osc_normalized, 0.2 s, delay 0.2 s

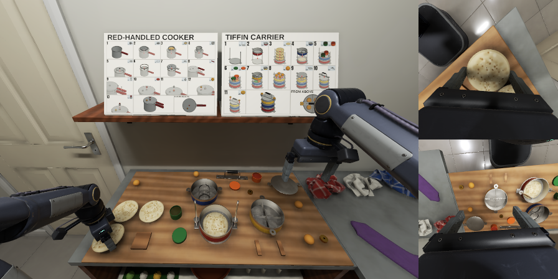R 391 -288 325, 0 0 -100, 0 100 0, 110. L 362 384 47, 0 0 -100, 70 71 0, 95. Base. Head 0 31. Camera 62 0 652, 86 0 -51, 0 -100 0

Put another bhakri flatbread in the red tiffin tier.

[0.000, 0.000, 0.000, 0.000, 0.000, 0.000, -1.00, -0.030, -0.219, 0.058, 0.000, 0.000, 0.000, -0.71, 0.000, 0.000, 0.000, 0.000, 0.000]
